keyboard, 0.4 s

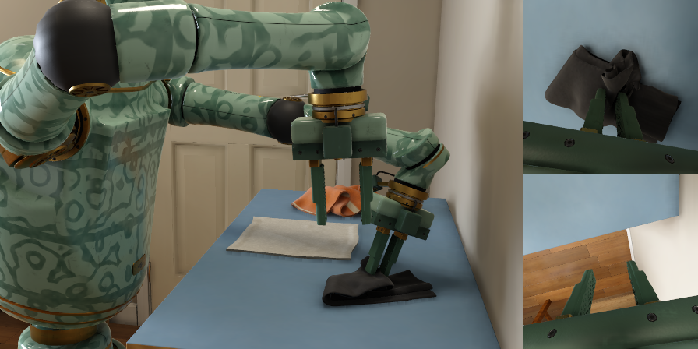R 103 206 747, 8 100 -2, 98 -8 -20, 43. L 204 379 1022, -33 94 -10, 89 34 29, 16. Base. Camera 1217, 0 21 98, 100 -1 0

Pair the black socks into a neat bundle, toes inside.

L> d5 r17 w2 z23
